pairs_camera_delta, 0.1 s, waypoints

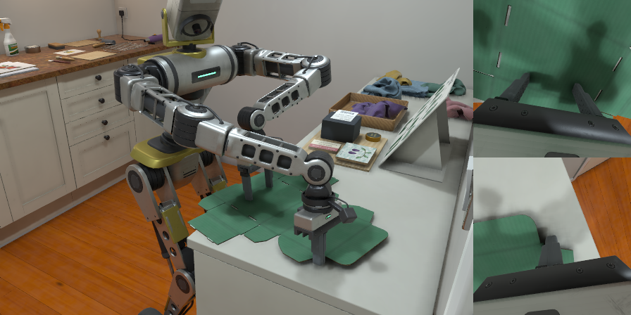R 180 221 891, 6 96 28, -71 24 -66, 0. L 65 91 1161, 12 94 33, -64 32 -69, 85. Base. Camera 597, 1 -90 -43

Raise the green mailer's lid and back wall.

R: position x=-8 y=-25 z=-5 rotation rx=+0.3 ry=+0.1 rz=+0.4 grip=+1 | L: position x=-1 y=+12 z=+6 rotation rx=+0.0 ry=+0.1 rz=+0.0 | base forward=+0 left=+0 turn_left=+0.0
